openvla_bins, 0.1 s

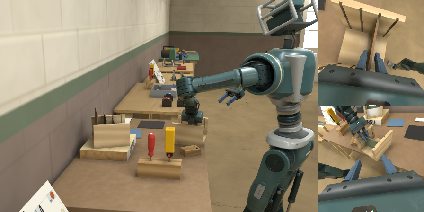R 392 -25 1972, -74 61 -29, -51 -22 83, 60. L 197 120 1868, 15 66 74, 95 10 -28, 22. Base. Camera 680, 1 -97 -25

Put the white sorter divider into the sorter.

128 128 128 128 128 128 138 128 127 127 128 128 128 51 128 128 128
